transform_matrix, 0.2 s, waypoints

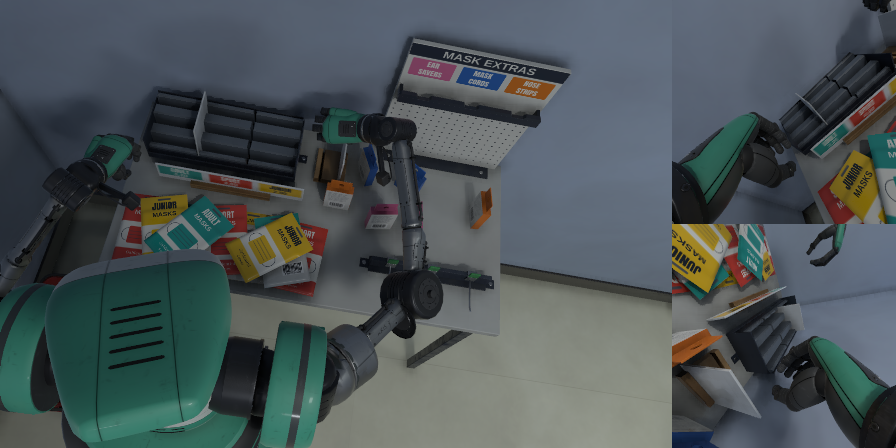R 646 -212 981, 57 10 -82, -17 98 0, 20, tips 15 30 124, 21 64 125, 4 64 125, -13 65 122, -28 67 110. L 470 208 991, 27 1 -96, -95 17 -27, 20, tips 15 -29 124, 21 -64 125, 4 -64 125, -12 -65 122, -28 -67 110. Base. Camera -65 -170 2043, 41 -7 -91, 12 -98 13
right matrix: -0.806 -0.174 0.565 0.646 -0.142 0.985 0.100 -0.212 -0.574 0.001 -0.819 0.981; gripper: 0.020; thumb: 0.015 0.030 0.124; index: 0.021 0.064 0.125; middle: 0.004 0.064 0.125; ring: -0.013 0.065 0.122; little: -0.028 0.067 0.110
left matrix: -0.158 -0.949 0.274 0.470 -0.986 0.166 0.007 0.208 -0.052 -0.269 -0.962 0.991; gripper: 0.020; thumb: 0.015 -0.029 0.124; index: 0.021 -0.064 0.125; middle: 0.004 -0.064 0.125; ring: -0.012 -0.065 0.122; little: -0.028 -0.067 0.110
base: 0.000 0.000 0.000

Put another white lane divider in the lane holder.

right matrix: -0.806 -0.173 0.566 0.645 -0.143 0.985 0.098 -0.245 -0.574 -0.002 -0.819 0.970; ring: -0.013 0.065 0.121
left matrix: -0.158 -0.949 0.274 0.470 -0.986 0.166 0.008 0.209 -0.053 -0.269 -0.962 0.991; gripper: 0.019; thumb: 0.015 -0.030 0.124; little: -0.028 -0.067 0.109
